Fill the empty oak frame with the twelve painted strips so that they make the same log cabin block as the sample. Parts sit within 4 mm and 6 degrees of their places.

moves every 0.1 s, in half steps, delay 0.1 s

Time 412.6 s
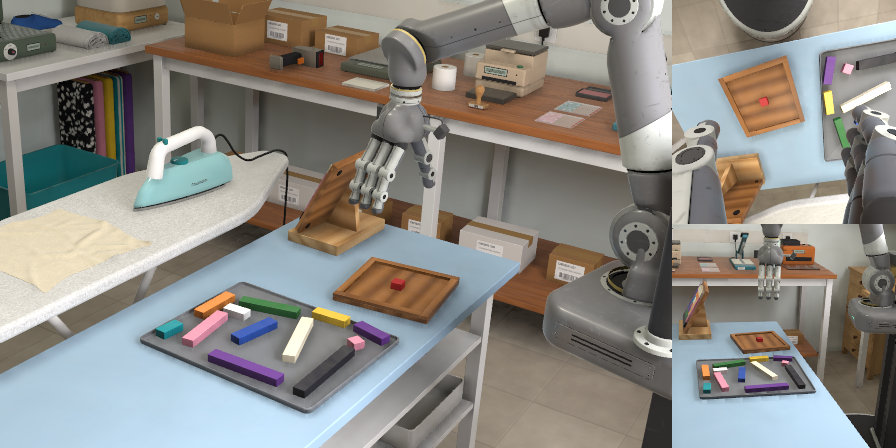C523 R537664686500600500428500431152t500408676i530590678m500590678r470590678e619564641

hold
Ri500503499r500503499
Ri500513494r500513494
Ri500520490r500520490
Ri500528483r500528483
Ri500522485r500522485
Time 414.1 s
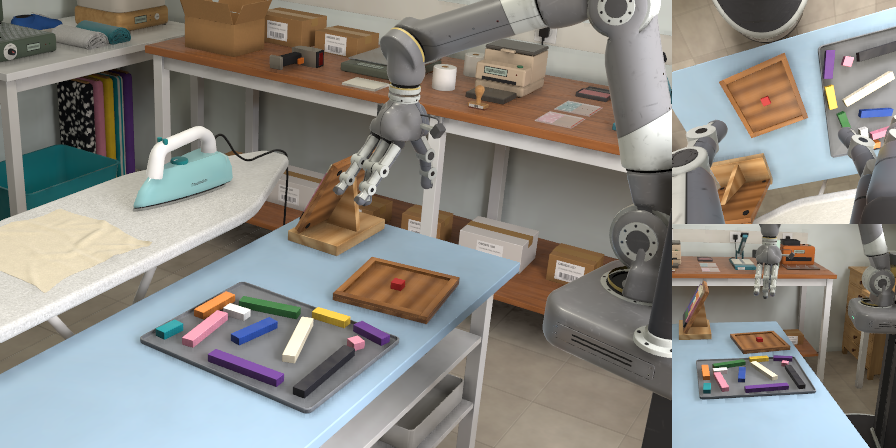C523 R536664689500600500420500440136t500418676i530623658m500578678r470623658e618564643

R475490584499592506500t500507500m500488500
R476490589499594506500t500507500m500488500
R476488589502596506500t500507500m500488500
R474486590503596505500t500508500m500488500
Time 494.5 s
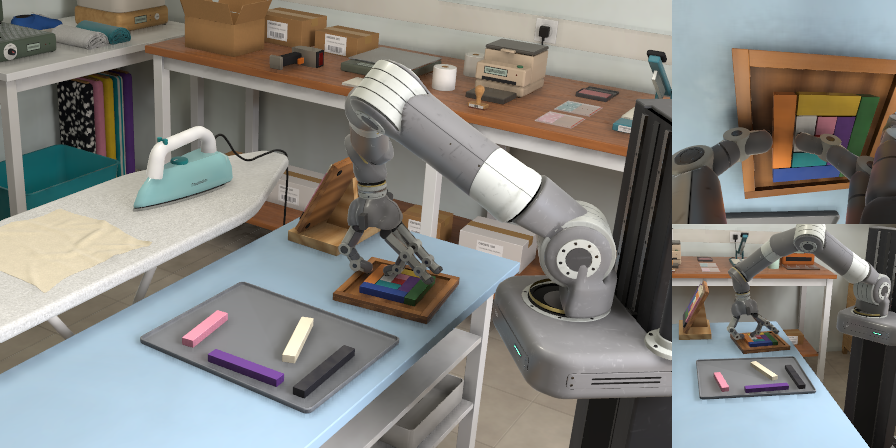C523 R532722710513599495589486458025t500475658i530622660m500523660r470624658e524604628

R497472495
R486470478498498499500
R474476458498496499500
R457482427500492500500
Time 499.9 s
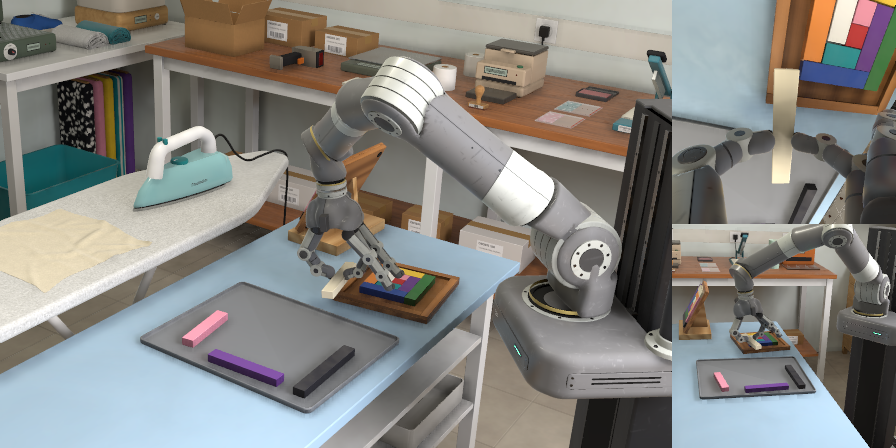C523 R512712685513599494593486466017t500478658i530613667m500518660r470611667e527597605

R549512599502510501500
R547518592502510501500
R537520571502508501500
R521514543
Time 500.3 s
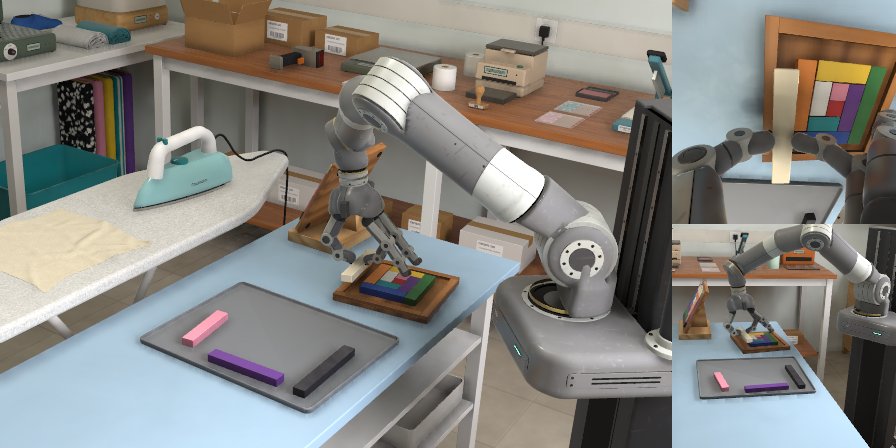C523 R523714707513599493590486459017t500478658i530613667m500518660r470611667e525602623

R509506518
hold
R500500500
hold
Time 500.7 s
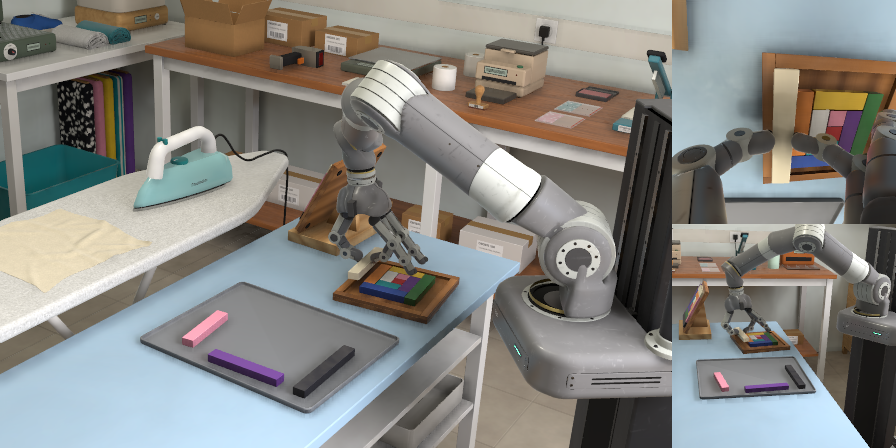C523 R526716713512599494590486458017t500478658i530613667m500518660r470611667e524604629

hold
R501504498501502498500
R499510497
R499514497
R501512498
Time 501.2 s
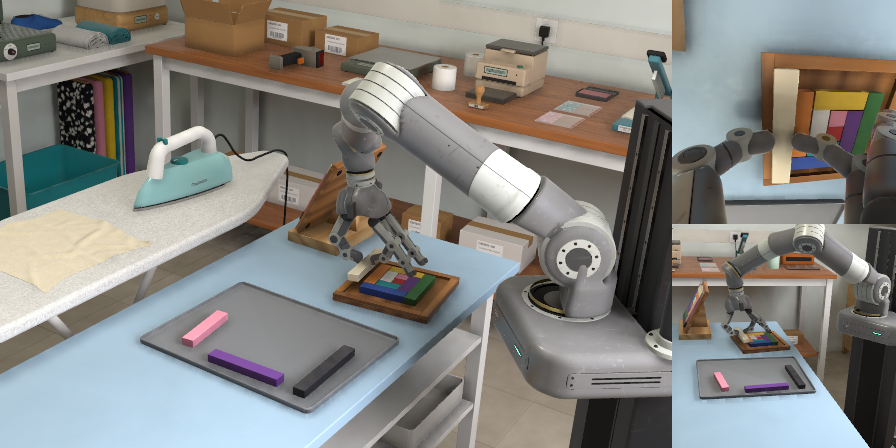C523 R526718713513599494589486457017t500478658i530613667m500518660r470611667e524605628

R503508497
R504506493
R504504495
R501504498
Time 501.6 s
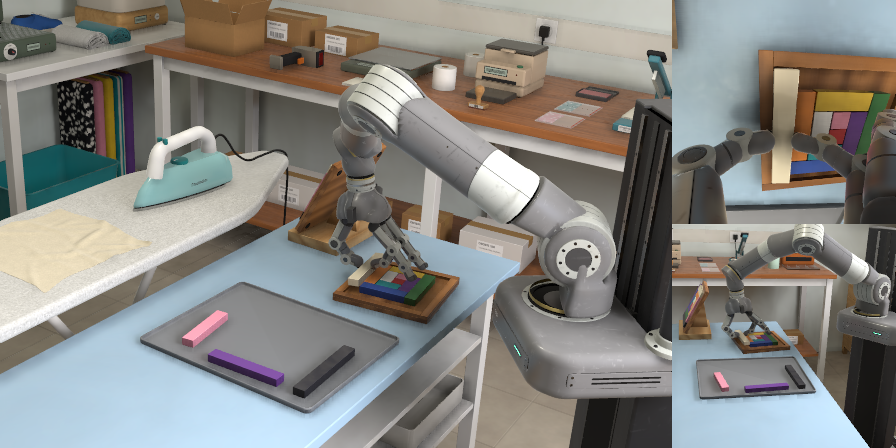C523 R526720712513599494589486457017t500478658i530613667m500518660r470611667e523606628

R500506500
R500508500
R499508502
R499506504
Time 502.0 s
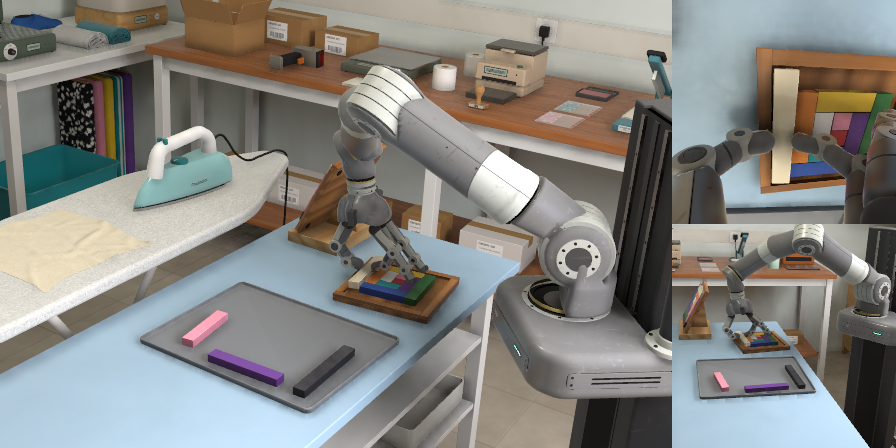C523 R526721712513599494589486457017t500478658i530613667m500518660r470611667e523607628

hold
hold
hold
Rt500501500i500502499m500499500
Rt500501500i500501500m500499500
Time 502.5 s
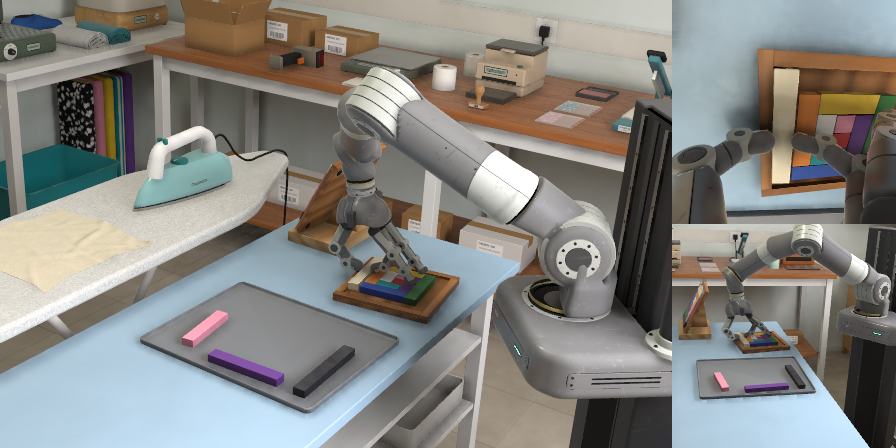C523 R526722712513599494589486457017t500478658i530613667m500518660r470611667e523607629

Rt500498500m500502500
Rt500497500m500503500
Rm500504500r500501499
Ri500506495r500507495
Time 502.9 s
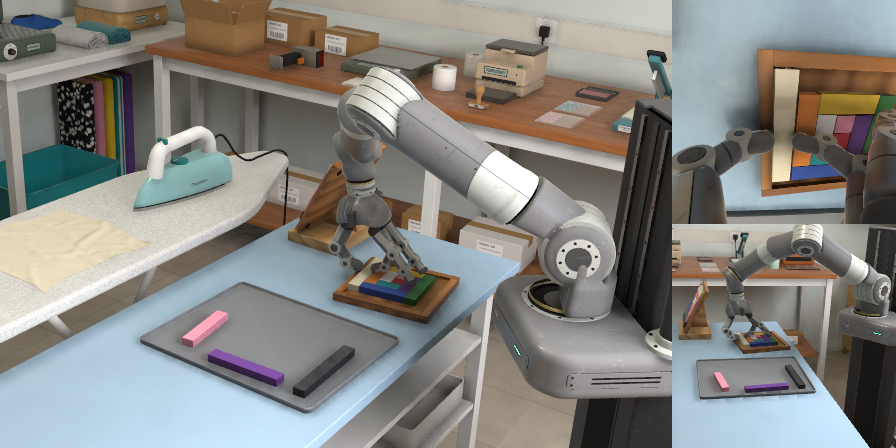C523 R526722712513599494589486457020t500477658i530613667m500519660r470611667e523607629

Rm500502500r500510493
Ri500505496r500510493
Ri500505496r500507494
Ri500505496
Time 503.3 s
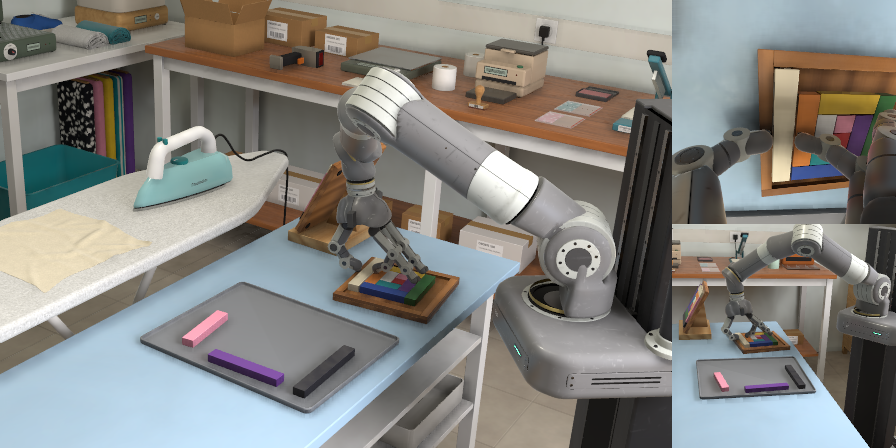C523 R526722712513599494589486457024t500475658i530614666m500522660r470620661e523607629

R500498500i500505496r500502498
Ri500505496r500503497
R500490500i500505496r500503497
R500478500i500505496r500505496
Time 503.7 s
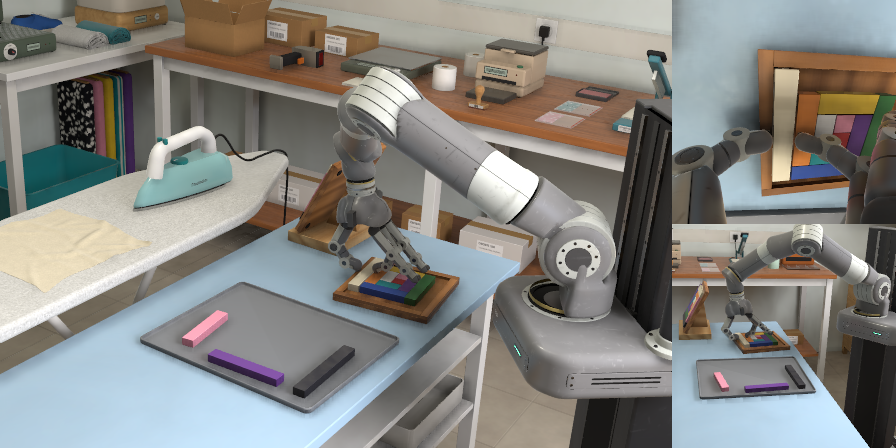C523 R526722712513599494589486457024t500475658i530618663m500523660r470620661e523607629

R493472489500496500500i500505495r500505496
R482472471500486500500
R468478445500476500500i500504496r500503497
R453484421500466500500i500503497
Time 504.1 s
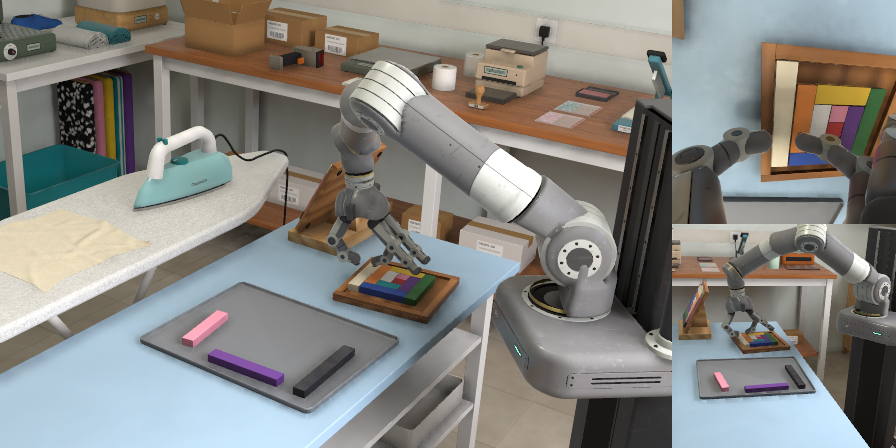C523 R524717709513599495591486461025t500475658i530621661m500523660r470623658e524603625

R442492403500458500500i500503497
R437496397500454500500
R437500397498454499500i500503497
R437500397498454499500i500503497
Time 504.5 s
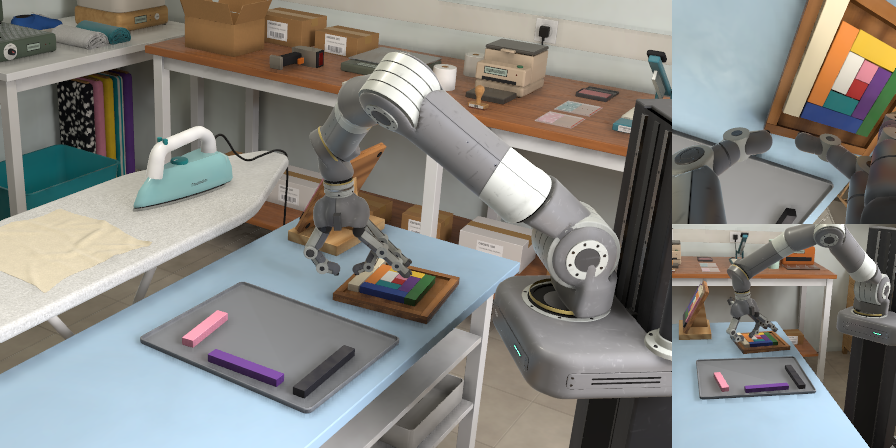C523 R514714692513599499598487486025t500475658i530619662m500523660r470624657e528596608

R437500397500454500500i500503497
R438500395500456500500i500507494
R437502397499456497500
R436500396498454499500i500508493
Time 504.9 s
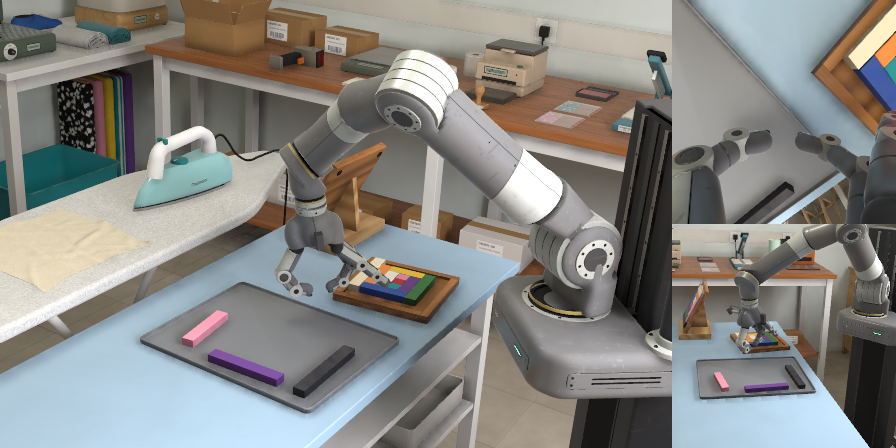C523 R499714667513599504596486525025t500475658i530618663m500523660r470624657e532592593

R437500397500454500500i500503497
R439500398500456500500
R437502397498456499500
R437506397497454501500
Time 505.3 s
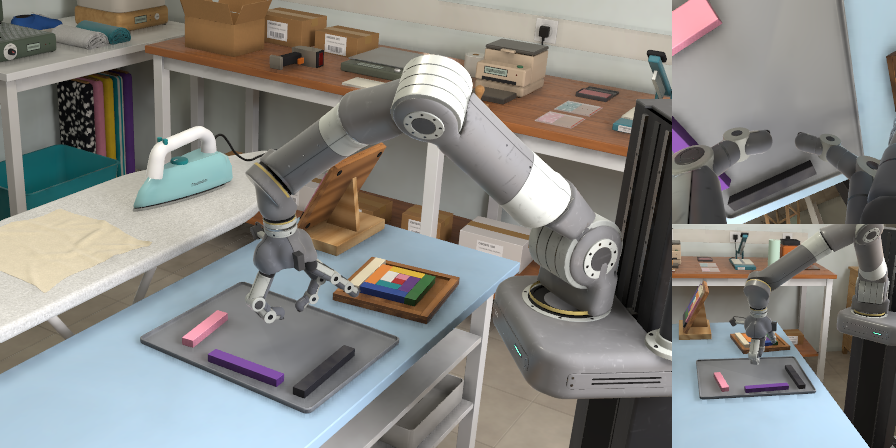C523 R485714644512599509581485556025t500475658i530624657m500523660r470624657e537591581

R440510402499456502500
R444518408500460500500
R456520429500468500500
R474514458497482501500
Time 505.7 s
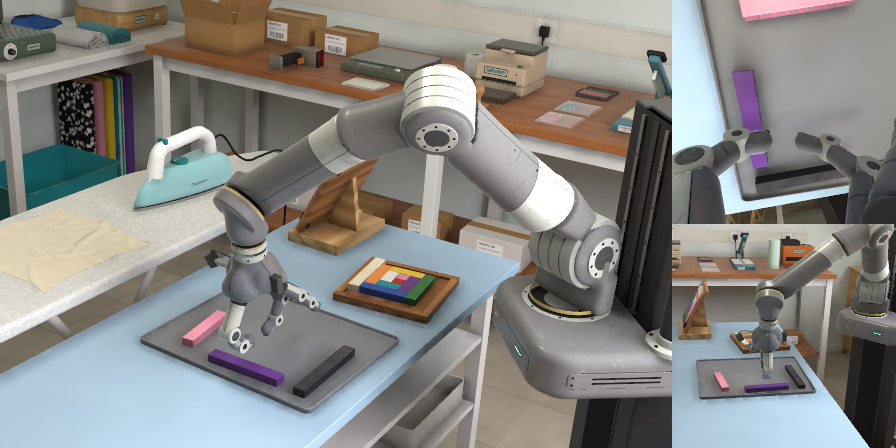C523 R472717622509599512558485580025t500475658i530625657m500523660r470624657e538594574

R489506482497492501500
hold
hold
hold
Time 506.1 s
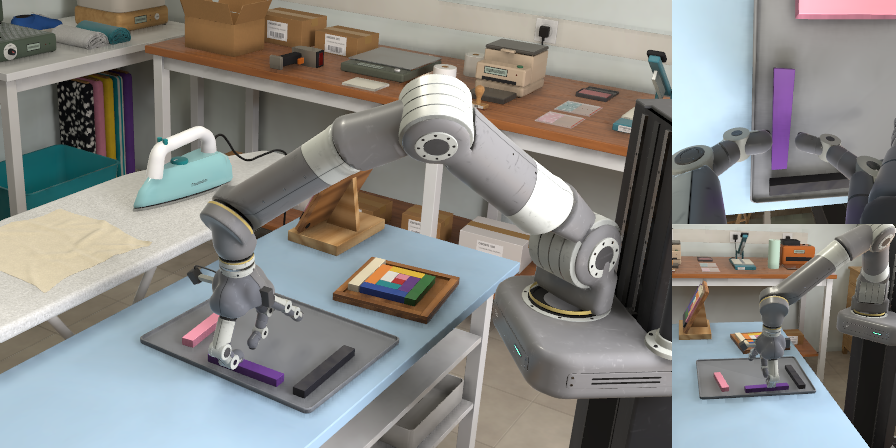C523 R468719616508599512551486585025t500475658i530625657m500523660r470624657e537596572

hold
hold
R499510502
R501522503501500503500
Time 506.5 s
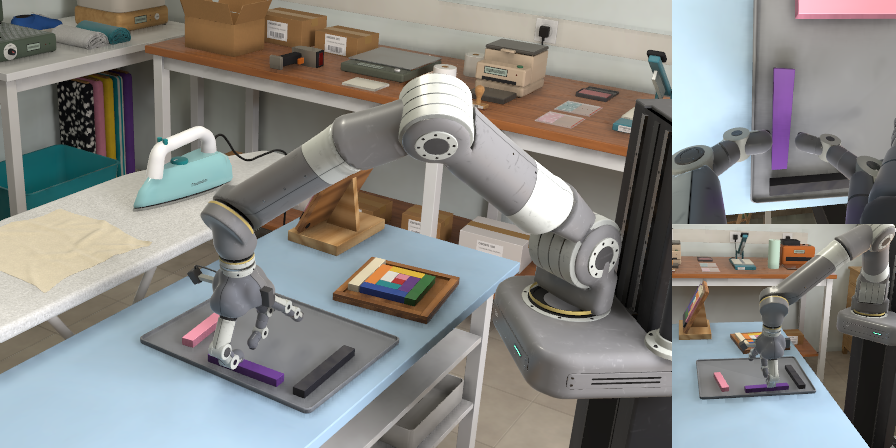C523 R468719616508599512551486585025t500475658i530625657m500523660r470624657e537595572

R501526503
R502522501
R502516501
R500512500
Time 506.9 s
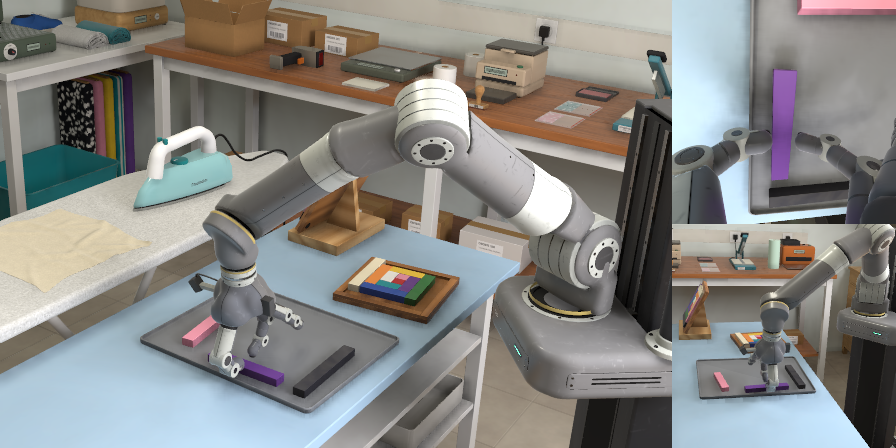C523 R469724617507599512551486585025t500475658i530625657m500523660r470624657e535597572

hold
hold
hold
Rt500504500m500496500
Rt500505500m500495500
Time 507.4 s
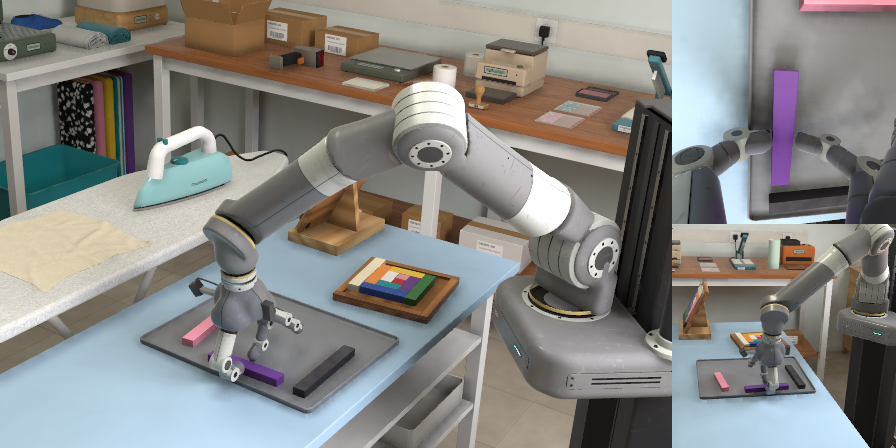C523 R469725617506599512551486585025t500475658i530625657m500523660r470624657e535598572

Rm500495500
Rt500504500m500495500
Rt500500499i500499501m500498498r500499501
Ri500494505m500497498r500494505
Ri500493506r500493506
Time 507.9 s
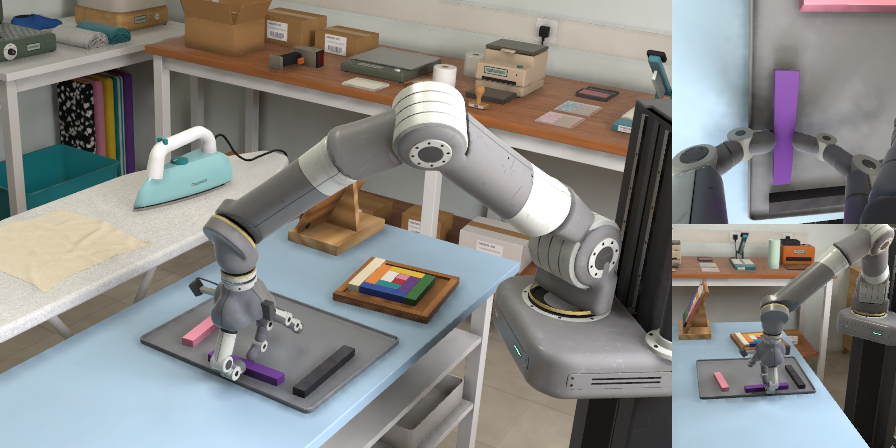C523 R468725617506599512551486585017t500478658i530625657m500519661r470624657e535598572

Rt500502499i500492506m500496498r500492506
Ri500492506m500497499r500493506
Ri500493505r500494505
Rr500495503
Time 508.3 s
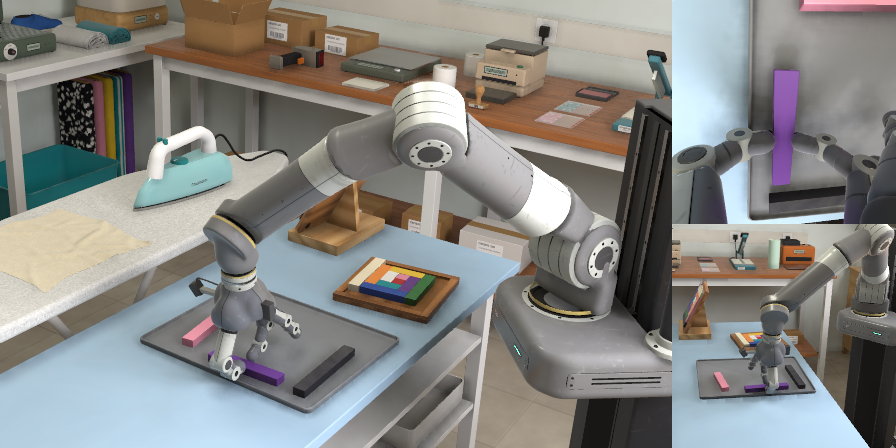C523 R469725617506599512551486585018t500478657i530616664m500518660r470616664e535598572

R502496501i500497502r500501499
R502474501r500501499
R501450503498500499500r500499501
R506446508
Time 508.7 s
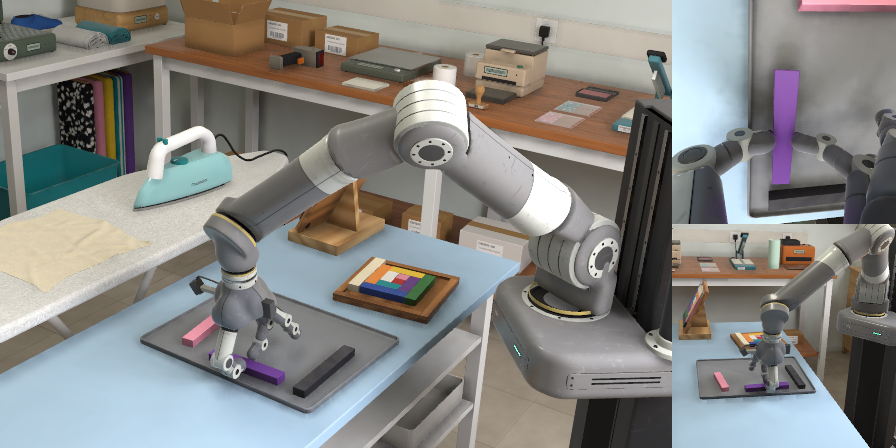C523 R469723617506599512551486585017t500478658i530611667m500518660r470614666e536597572

R515454518501498498500
R535468539r500500499
R557480563500498500500
R572492581498498499500r500499500
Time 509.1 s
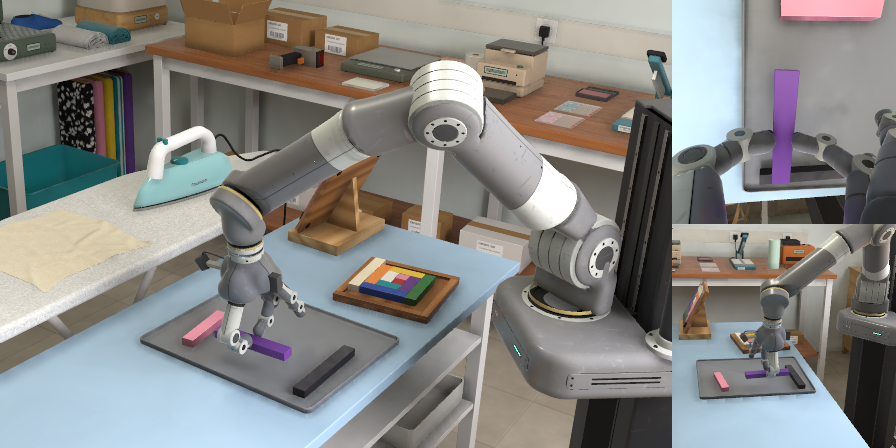C523 R473713621507599512550486585017t500478658i530611667m500518660r470611668e541590574

R579496585501496498500
R580498588501496498500
R580500588
R582500589500498500500
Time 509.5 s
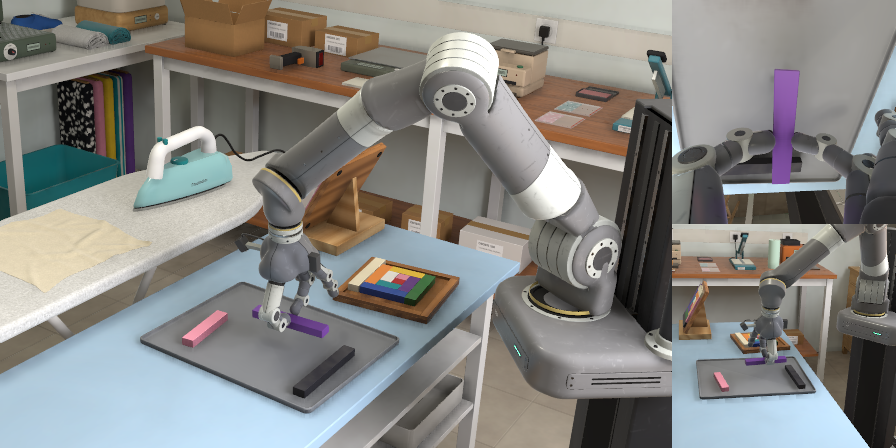C523 R489712640507599512548486587017t500478658i530611667m500518660r470610668e546582584

R582500589500496500500
R582498589
R580500588503498499500
R580502588503496499500
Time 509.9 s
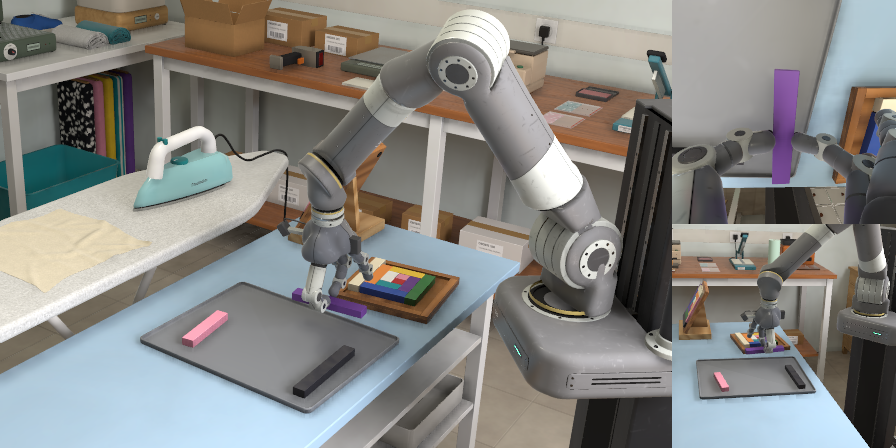C523 R507712659506599511546487588017t500478658i530611667m500518660r470610668e550576596

R581506586
R574514582501498498500
R565522570501498498500
R545518549
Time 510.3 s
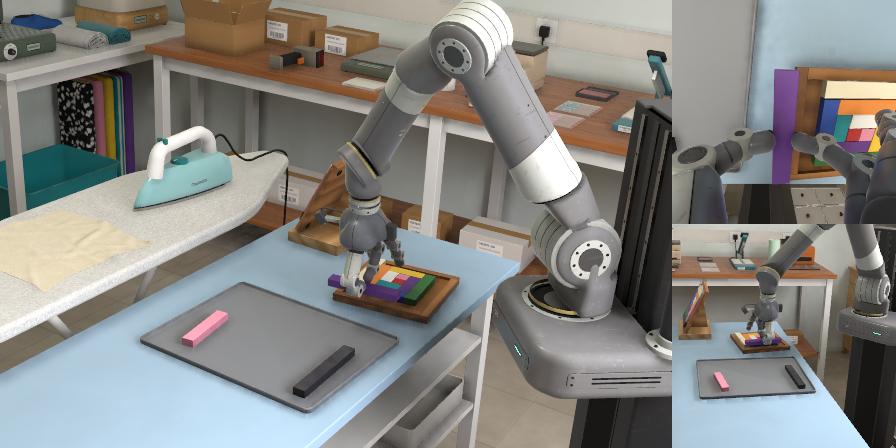C523 R525714678506599512543487589017t500478658i530611667m500518660r470610668e552574608

R523510525
R508504509502498501500
hold
hold
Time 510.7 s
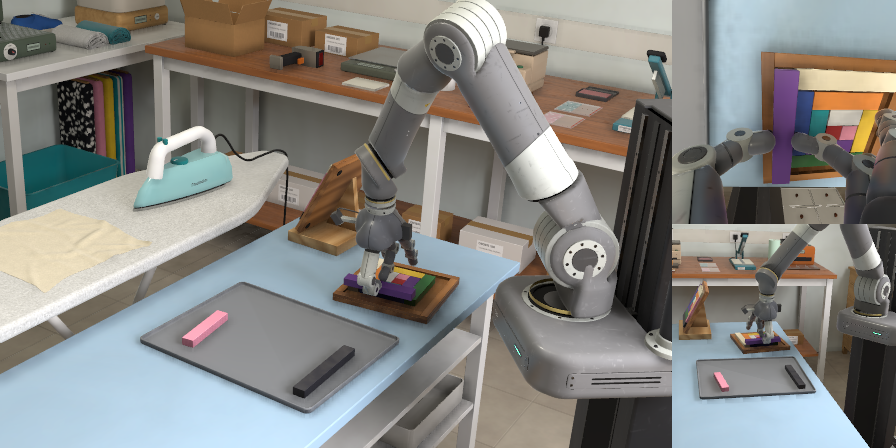C523 R531717685506599512542486590017t500478658i530611667m500518660r470610668e551575615

hold
R501504498
R503508499501502503500
R501512498
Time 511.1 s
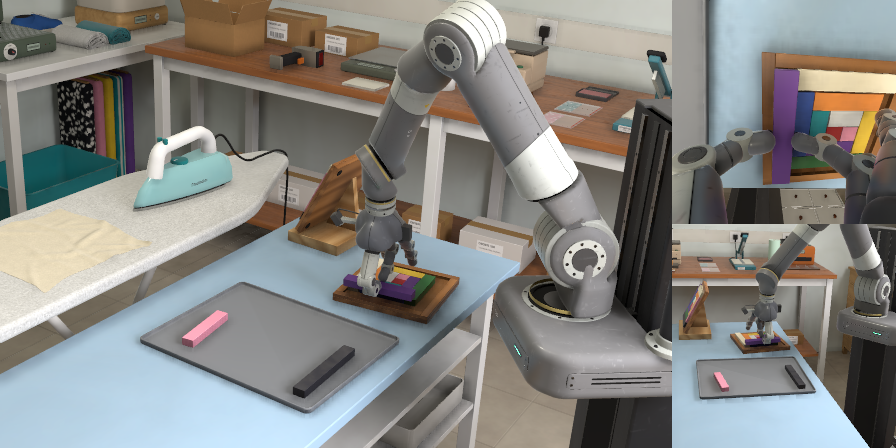C523 R531717685506599513542486589017t500478658i530611667m500518660r470610668e551575615

R503512499
R504512501
R505510504
R503508503
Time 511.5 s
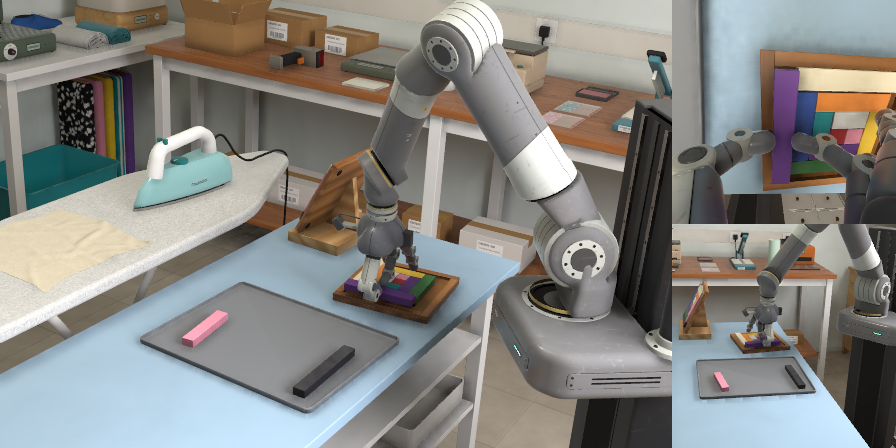C523 R532720685505599513543486589017t500478658i530611667m500518660r470610668e550576616

R501508503
R497508501
hold
R498502499
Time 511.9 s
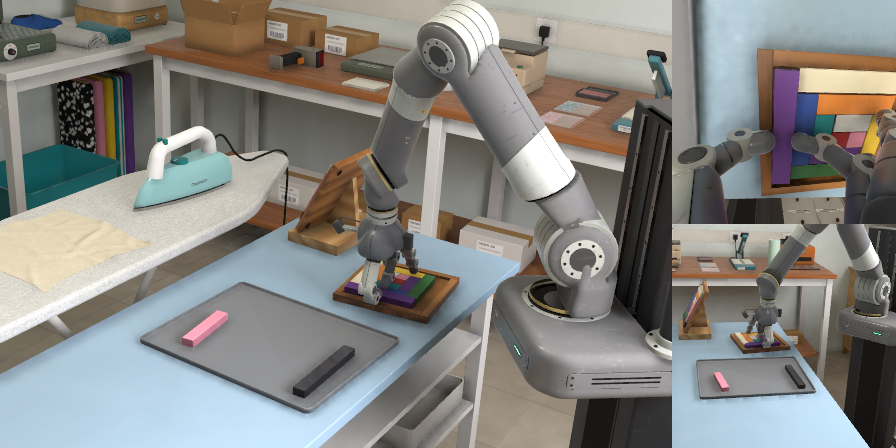C523 R532722686505599513543486589017t500478658i530611667m500518660r470610668e549577617

hold
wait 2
Rt500501500m500498500
Rt500499500m500499500
Rt500498500m500502500
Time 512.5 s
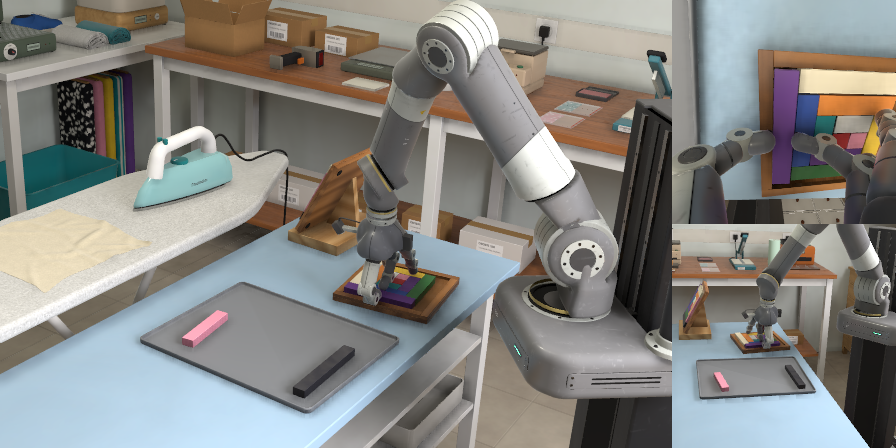C523 R531722686505599513543486589017t500478658i530611667m500518660r470610668e548577617

Rt500497500m500503500
Ri500504497m500505500r500504497
Ri500509494r500509494
Ri500510492r500510493
